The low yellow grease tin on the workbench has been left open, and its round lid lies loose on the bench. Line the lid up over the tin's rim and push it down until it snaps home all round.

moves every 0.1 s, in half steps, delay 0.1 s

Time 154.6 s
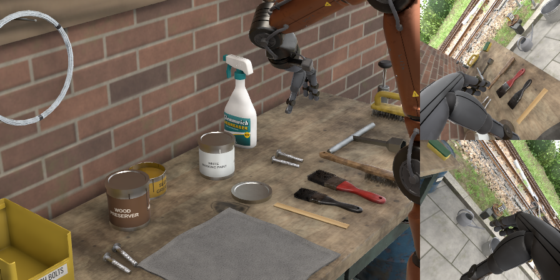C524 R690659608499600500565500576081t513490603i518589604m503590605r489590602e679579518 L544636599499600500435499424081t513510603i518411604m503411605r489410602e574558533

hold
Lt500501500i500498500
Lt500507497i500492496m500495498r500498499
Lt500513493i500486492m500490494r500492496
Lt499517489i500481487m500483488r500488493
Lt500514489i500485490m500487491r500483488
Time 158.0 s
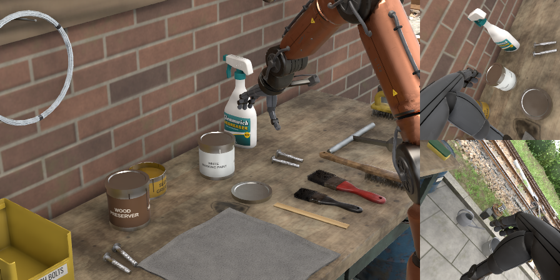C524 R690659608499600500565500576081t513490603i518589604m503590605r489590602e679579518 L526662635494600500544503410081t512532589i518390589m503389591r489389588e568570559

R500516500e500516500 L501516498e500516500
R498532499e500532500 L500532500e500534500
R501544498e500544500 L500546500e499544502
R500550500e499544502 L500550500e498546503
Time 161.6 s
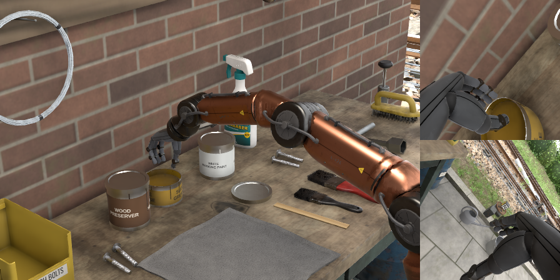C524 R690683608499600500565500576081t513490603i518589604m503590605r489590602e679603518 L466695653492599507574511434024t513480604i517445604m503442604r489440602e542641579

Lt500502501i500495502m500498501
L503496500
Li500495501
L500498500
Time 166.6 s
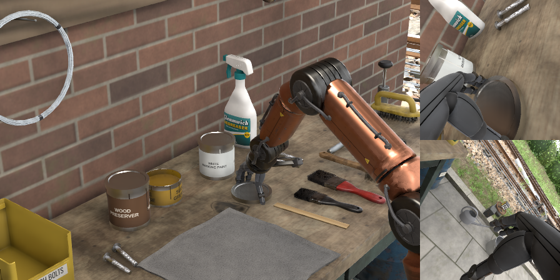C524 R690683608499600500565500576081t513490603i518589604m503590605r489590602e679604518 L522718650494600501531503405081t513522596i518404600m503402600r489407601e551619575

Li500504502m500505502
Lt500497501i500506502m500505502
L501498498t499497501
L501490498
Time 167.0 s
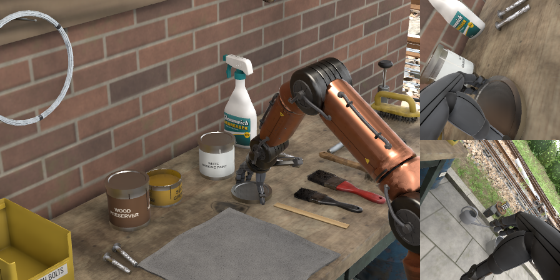C524 R690683608499600500565500576081t513490603i518589604m503590605r489590602e679604518 L522717650494600502531503405081t513519598i518405601m503404601r489407601e551618575

L500482500
L498472499
L494458498
L487446497
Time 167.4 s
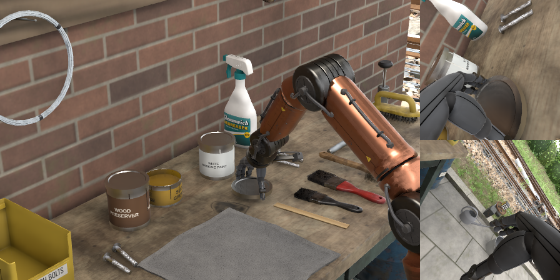C524 R690683608499600500565500576081t513490603i518589604m503590605r489590602e679604518 L521713650494600501531503405081t513519599i518405601m503404602r489407601e552616574

L468438498499492502500t497499500m500502501r501503501
L450436496499482502500
L434442497500478500500
L424452494500476500500
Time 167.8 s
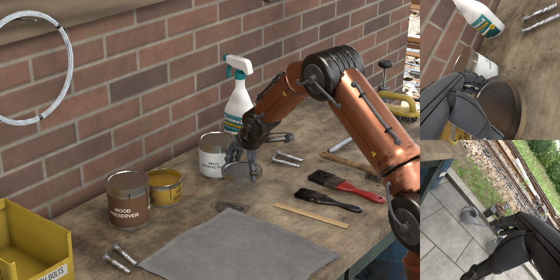C524 R690683608499600500565500576081t513490603i518589604m503590605r489590602e679604518 L514700649494600500539503408081t512519598i518405601m503404602r490407601e556611572

L416466493500476500500
L412480495500476500500t499500500i500506503r500504501
L409492493500476500500
L409498493500476500500
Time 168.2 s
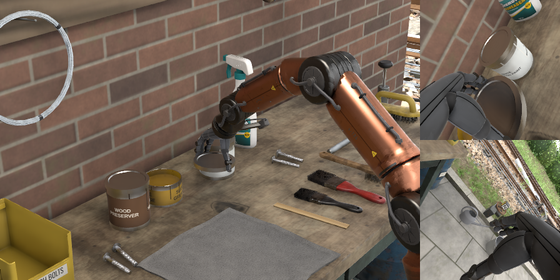C524 R690683608499600500565500576081t513490603i518589604m503590605r489590602e679604518 L495694649494600499555502416081t512519598i518405601m503404602r489408601e555614574

L409500493499476502500
L411500494499478502500
L414502494500480500500
L419506493500484500500
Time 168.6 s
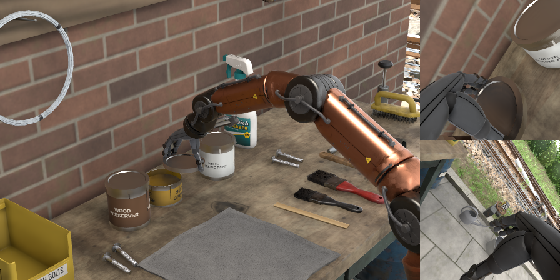C524 R690683608499600500565500576081t513490603i518589604m503590605r489590602e679603518 L476694648494600497568502427081t513520598i518405601m503405602r489408601e549626578

L435508495
L457506497502498501500
L478502498
hold
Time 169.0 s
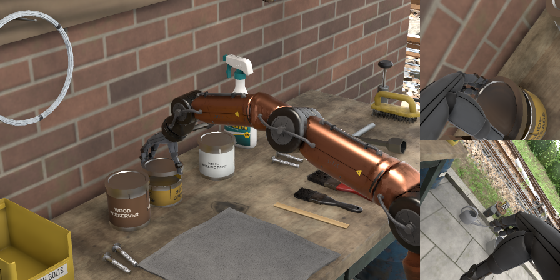C524 R690683608499600500565500576081t513490603i518589604m503590605r489590602e679604518 L464696647495600497572502431081t513520598i518405601m503405602r489408601e540643578

hold
L499510502508500499500
L499520502514500495500
L500524500511500496500
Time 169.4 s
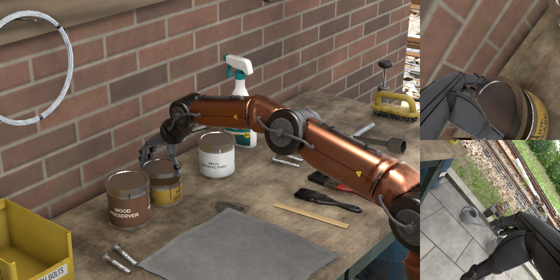C524 R690683608499600500565500576081t513490603i518589604m503590605r489590602e679604518 L464698647496600501572504431081t513520598i518405601m503405602r489408601e539644577

L500520500
L502516501503500500500
L502512501
L501508498
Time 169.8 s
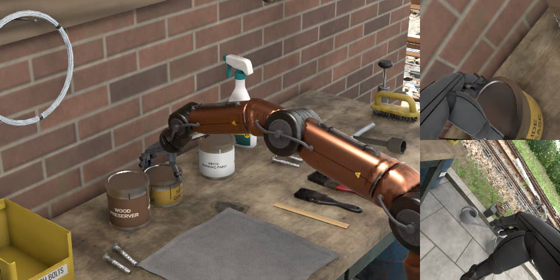C524 R690683608499600500565500576081t513490603i518589604m503590605r489590602e679604518 L464702648497600505572506431081t513520598i518405601m503405602r489408601e539644577

L501508498
L500506500
L500508500
Lt500499500i499506502r501502501
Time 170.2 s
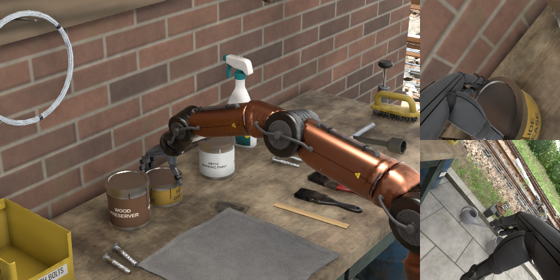C524 R690683608499600500565500576081t513490603i518589604m503590605r489590602e679604518 L464704647497600505572506431081t512520598i518405601m503405603r489408601e539644577

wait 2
L500506500t499492503i499510503m500503500r501505502
L500508500t499480506i499517504m500507501r501507502
L500512500t500471507i499522505m500510501r501509502
L500518500t500471507r501509502
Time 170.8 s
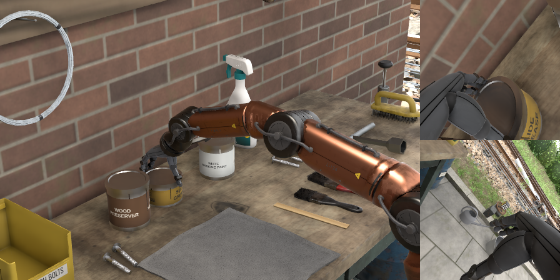C524 R690683608499600500565500576081t513490603i518589604m503590605r489590602e679604518 L464704647497600505572506431081t513519598i517406601m503406602r489408602e538644577

L500524500
L500528500498500499500
L500532500
L500538500
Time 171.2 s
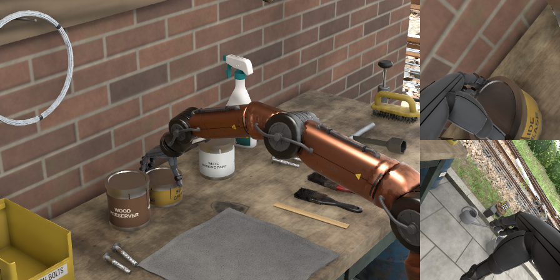C524 R691683608499600501565500576081t513490603i518589604m503590605r489590602e679603518 L464704647496600505572506431081t513520599i517407602m503406602r489409602e538645577

L500540500t501467507i500521505m500511503r500506501
L500542500
hold
Lm500511502r501504501
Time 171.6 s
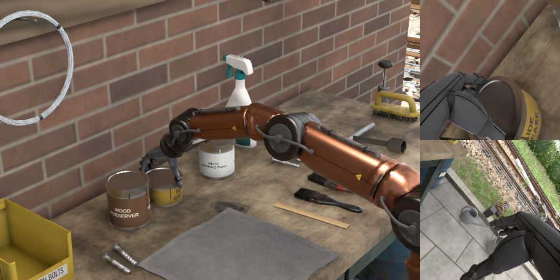C524 R691683607499600501565500576081t513490603i518589604m503590605r489590602e679604518 L464704647496600506572507431081t514520599i518406601m503406603r489409601e538646577

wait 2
L502542501
L502546501
L502548501
L500550500
hold
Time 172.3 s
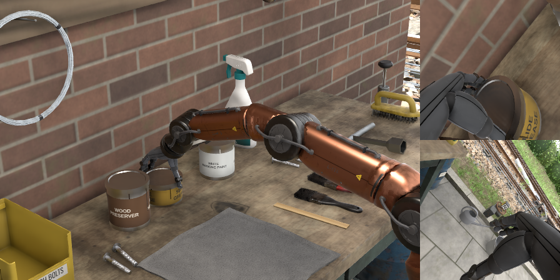C524 R691683607499600501565500576081t513490603i518589604m503590605r489590602e679604518 L464705647496600506572507431081t514519599i518406601m503406603r489409601e538646577

hold
L500536503t500471506i500519505m500510502r501503501
L500524503t500474506i500517505m500509502
L500512503t500477506i500516505
L500504503t500478505m500508501
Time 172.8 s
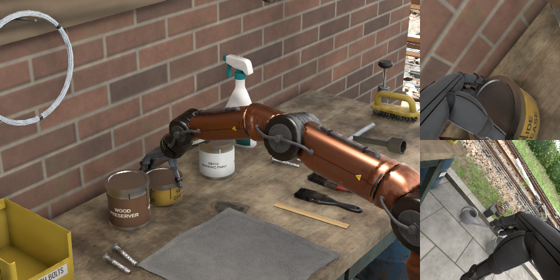C524 R691683607499600501565500576081t513490603i518589604m503590605r489590602e679604518 L464705647496600505572506431081t514519599i518405601m503406603r489408601e538646577

L502500501t499480505i500516505
L500496500t499482505
Lt498483504
Lt498484504
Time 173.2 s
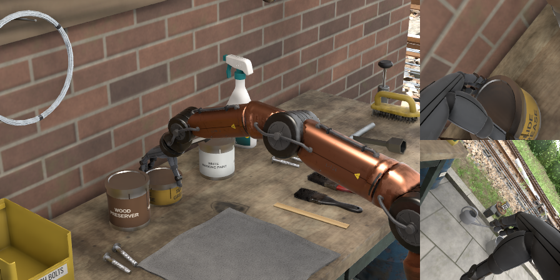C524 R690683608499600500565500576081t513490603i518589604m503590605r489590602e679604518 L464704647497600505572505431081t515517600i518404601m503405602r489407601e538645577

Li500516505
hold
Lt501487504i500512504m500507501r501503501
Lt499496502i500504502m500502501r500501500
Lt500501499i500499499m500499499r500499499
Lt499502498i500497498m500497498r500496498
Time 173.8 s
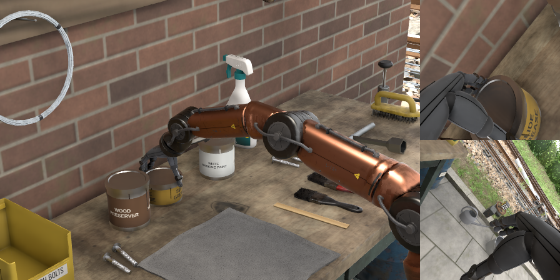C524 R690683608499600500565500576081t513490603i518589604m503590605r489590602e679603518 L464704647497600505572505431081t516519599i518403601m503404603r489407601e538645577

Lt503504497i500495497m500495496r500495497
Lt497511492i500485488m500485488r500483488
Lt497511489i500488490m500487490
Lt497506493i500493493r501490492
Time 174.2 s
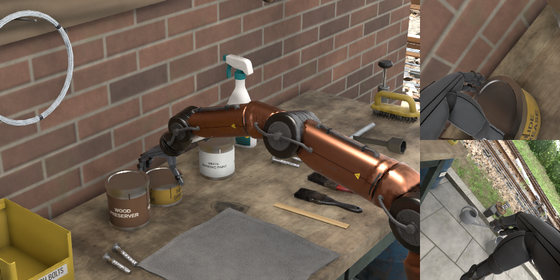C524 R690683608499600500565500576081t513490603i518589604m503590605r489590602e679603518 L464704647497600505572505431081t515528594i518393593m503394594r489395593e538645577

Lt499502497i500499498m500498498
hold
L500496500
L500482500
L501464498
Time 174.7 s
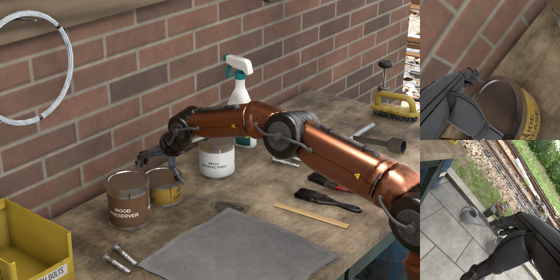C524 R690683608499600500565500576081t513490603i518589604m503590605r489590602e679604518 L464704647497600505572505431081t513532589i518390589m503389591r490389588e538645577

L508442493
L515426487
L529422472
L542428459
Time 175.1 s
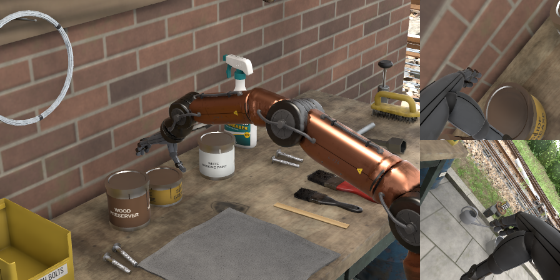C524 R690683608499600500565500576081t513490603i518589604m503590605r489590602e679604518 L465693646497600505572505431081t513532589i518390589m503389591r490389588e540636576

L550440455
L548452454
L539466462
L527478475
